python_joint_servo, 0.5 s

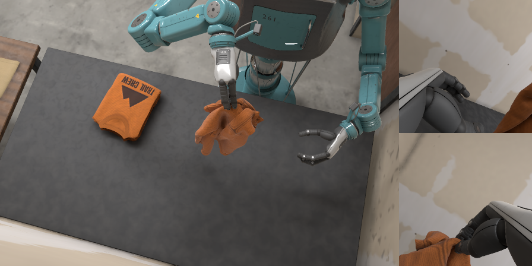R joints 84 32 -45 122 37 -93 65, 509 -103 582, 55 26 -80, 82 0 57, 0, tips 13 38 126, 21 51 126, 5 53 127. L joints 11 20 -2 107 76 -52 34, 489 133 301, 8 -97 -21, -100 -8 1, 52, tips 15 -13 124, 21 -81 125, 4 -81 125. Torso joints 438. Base. Camera 901 -85 1528, -30 -8 -95, -21 98 -2
right.servo_j([1.462, 0.566, -0.783, 2.136, 0.640, -1.622, 1.127])
right.gripper.move(0.000)
right.move_thumb(0.013, 0.038, 0.126)
right.move_index(0.021, 0.051, 0.126)
right.move_middle(0.005, 0.053, 0.127)
left.servo_j([0.188, 0.350, -0.028, 1.872, 1.319, -0.900, 0.600])
left.gripper.move(0.052)
left.move_thumb(0.015, -0.013, 0.124)
left.move_index(0.021, -0.081, 0.125)
left.move_middle(0.004, -0.081, 0.125)
torso.move(0.438)
base.move(0.000, 0.000, 0.000)

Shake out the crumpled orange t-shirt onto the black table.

right.servo_j([1.423, 0.599, -0.763, 2.153, 0.675, -1.543, 1.076])
right.move_thumb(0.020, 0.080, 0.103)
right.move_index(0.018, 0.024, 0.111)
right.move_middle(0.005, 0.037, 0.118)
left.servo_j([0.194, 0.359, -0.028, 1.888, 1.306, -0.907, 0.620])
left.move_index(0.021, -0.080, 0.125)
